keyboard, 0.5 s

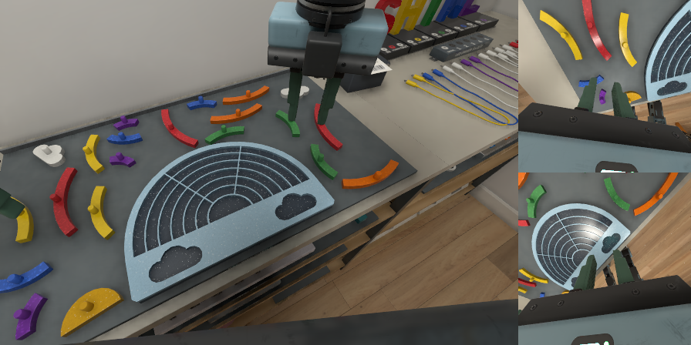R 68 210 267, 0 100 0, 98 0 -20, 30. L -348 279 154, 0 100 0, 100 0 -7, 27. Base. Head -5 53. Camera 422, 0 79 61, 100 0 0

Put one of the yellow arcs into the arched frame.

R> d35 f70 w39 e20 x5 L> a51 f35 w28 e10 x3
